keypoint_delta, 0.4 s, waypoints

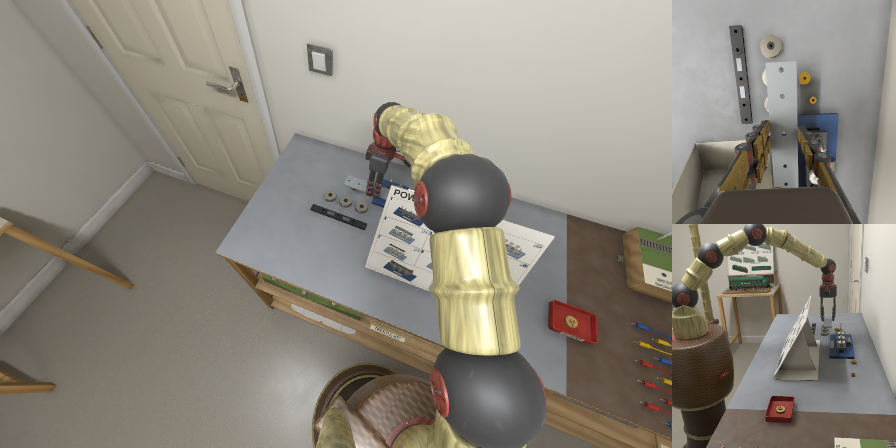R 135 764 575, -1 100 0, 40 1 92, 43. Base. Camera 885, 0 87 49, 100 0 0

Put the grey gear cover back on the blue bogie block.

R637488511505501508498501491
